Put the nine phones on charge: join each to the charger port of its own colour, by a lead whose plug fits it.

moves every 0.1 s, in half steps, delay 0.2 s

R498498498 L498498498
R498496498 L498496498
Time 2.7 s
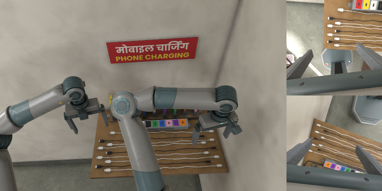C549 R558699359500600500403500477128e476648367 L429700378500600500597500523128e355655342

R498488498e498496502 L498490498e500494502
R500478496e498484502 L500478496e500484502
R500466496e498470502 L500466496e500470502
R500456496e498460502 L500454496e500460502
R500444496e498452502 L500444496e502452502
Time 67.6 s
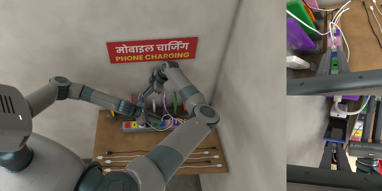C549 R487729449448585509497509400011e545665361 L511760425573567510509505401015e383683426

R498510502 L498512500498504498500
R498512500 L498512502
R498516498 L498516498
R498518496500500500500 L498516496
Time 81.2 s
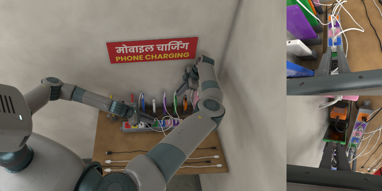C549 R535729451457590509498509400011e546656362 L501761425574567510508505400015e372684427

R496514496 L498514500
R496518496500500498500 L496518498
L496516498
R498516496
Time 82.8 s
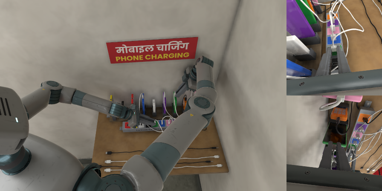C549 R535732451457590507499508400011e541658366 L501764425577564508507505400015e372688426

R500514494 L496514498
R500504494 L496504498
R500498494 L496498498
R498496494 L496494498
hold
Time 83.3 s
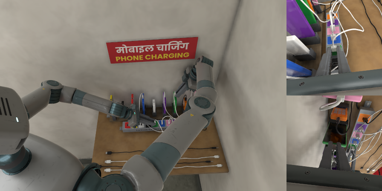C549 R535732451457590507499507400011e542658365 L501765425576565508506504400015e372687426

R496494494 L496494498
hold
hold
hold
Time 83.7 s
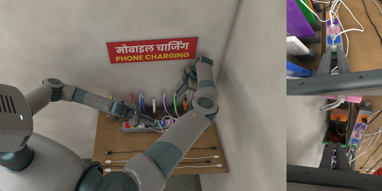C549 R535732451458590506500506400011e544657364 L501764425574567507507504400015e373686427

R496496496 L496496498
R496498496500500500515 L496500498500500500517
hold
hold
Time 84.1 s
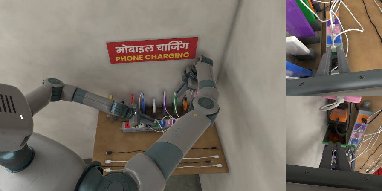C549 R535732451458591506500507400019e544657364 L501764425574567508507504400032e373686427

hold
L498498498
R500490490 L494486498
R505478482 L486472495
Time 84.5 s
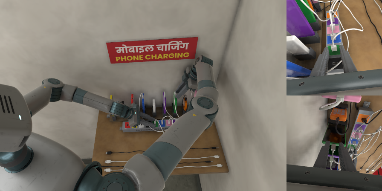C549 R535732451458591506500506400026e543657364 L501765425574567508507504400032e373686427

R513466471500500496500 L476454495500500502500
R516458461500500492500e544472460 L470444491500500508500
R518460453501500486500e552464450 L469442487499500514500
R516464449501500480500 L467448484499500522500
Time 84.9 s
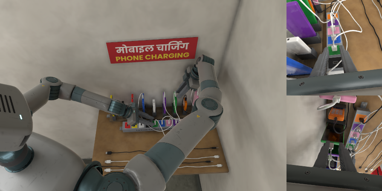C549 R537728448460591506500506400026e549655360 L498759425573568508507504400032e370682429

R517474445501500474500 L463454480499500528500e527408529
R517480441499500470500 L459458478497500532500e535400528
R517486435500500466500 L453460474496500536500e541396524
R517490431502500462500 L447464470496500538500e543400518
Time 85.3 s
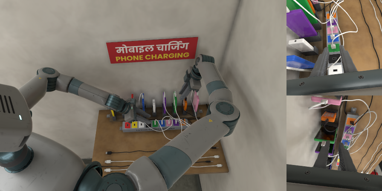C549 R540723440472596507501507400026e559648349 L493751422564577507506504400032e372668433

R517498425502500458500 L438470461498500544500e549402512
R520506421500500456500 L430476453498500546500
R524516419500500454500 L424482449496500550500
R528524421498500452500 L420490444496500552500
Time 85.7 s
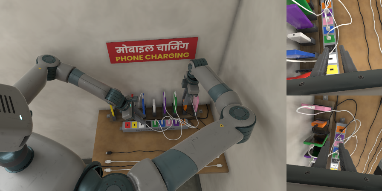C549 R544723428495600508502508400026e566642340 L484746417545589506506504400032e379653436

R529534423498500450500 L419498442496500552500
R531540427498502450500 L415504438496500552500
R535548430498502450500 L413512436496500552500e565474485
R539554432498500450500 L413518434496500552500e569486481
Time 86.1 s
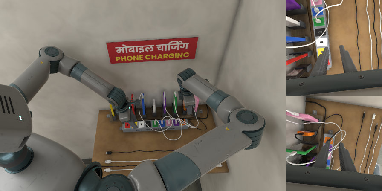C549 R549728415522597507504507400026e568641335 L471745408518598504505503400032e387644435

R543560434498500450500 L415524434496500550500e569496479
R545564438498500450500 L417530436496500550500
R551570440498500450500 L417536440496500550500
R553574444498500450500 L421540442496498552500
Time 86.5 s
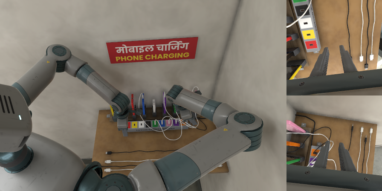C549 R556738405549587507505505400026e568645336 L458749398490600502504502400032e398642432

R560578447498502450500e475564529 L424546449496498552500
R564582449498502450500e469572533 L430552451496500550500
R568584453498502450500 L438558459496500550500
R570584455498500450500 L445560466496500548500
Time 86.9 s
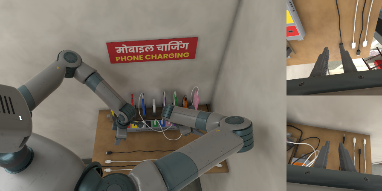C549 R566751396571570505505503400026e565655340 L445756389462593499505501400032e409649427

R566576459498500456500 L457556474498500544500
R560564467500500462500 L469550483498500538500e542582454
R545546476499500472500 L480538489499500528500e524574463
R531530483501500480500e480550501 L486528493499500518500e509562474
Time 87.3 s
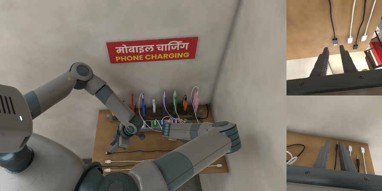C549 R578764389586550504505500400026e559669343 L438766384440580497504500400032e418662420

R514514491e488532497
Re494520496
hold
L498500500500500500500
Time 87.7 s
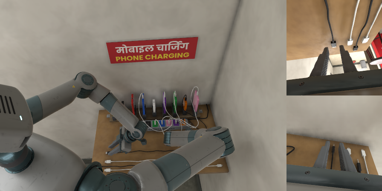C549 R582768388591542505505500400026e556675343 L437769384434575497505500400032e419669417

hold
hold
hold
hold
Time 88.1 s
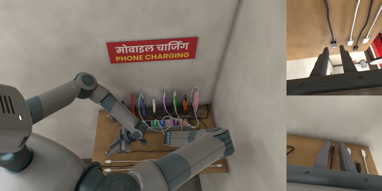C549 R582769387590542505505500400026e556675342 L437769384433575497505500400032e419670416

hold
R498496500
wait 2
R504510500498506500490 L492510500500502500491
R508520500498508500500 L488520499
R510526500498508498500 L486528497500504500500
R508522500 L488524499
R502516498 L492518498
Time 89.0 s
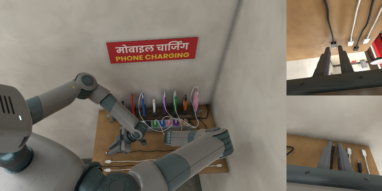C549 R583771388591542502502499400016e555677343 L436771384433574497504500400023e419671416

L496510498
hold
R498500500
R498500500500500500484 L498500500500500500477
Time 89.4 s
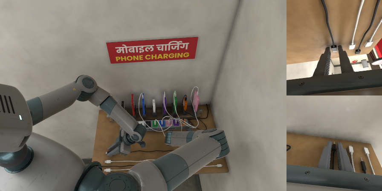C549 R584774388591542500501499400016e553679344 L435774384433574498503500400023e419673415

hold
hold
hold
hold
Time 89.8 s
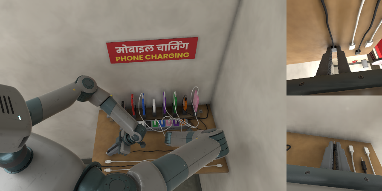C549 R584774388591541500501499400008e553679344 L435774384433574498503500400015e419673415

hold
R496488500500500498500 L498490498500500504500
R492474502500500496500 L500476498500500506500
R482444509502500502500 L504452498502500498500
R467418521503500512500 L510434498503500486500
R446402534507500526500 L516426499503500472500
R428400543508502536500e536410496 L522430499504500462500
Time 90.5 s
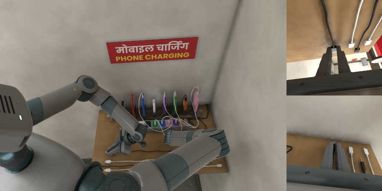C549 R583769389591541501501500400008e556675344 L436770384432574498503500400015e419669417

R412408550508502540500e526420501 L532438499504500460500
R403416556508502540500e514430511 L540446500504500460500e464436534
R393426555508500538500e501446518 L548456500502500462500e475446525
R389432557508500536500 L552462502502500462500e475452521
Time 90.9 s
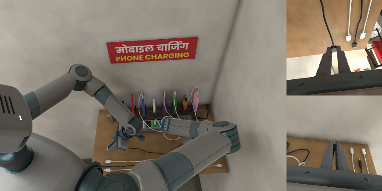C549 R573755395583556503501504400008e560664343 L439760384446584500502502400015e414660423

R381440557506500534500 L556468505504500464500e477464517
R377444557506502534500 L558470509504500464500
R371452556506502534500 L560476511504500466500
R371456554506502534500 L561480513504500466500
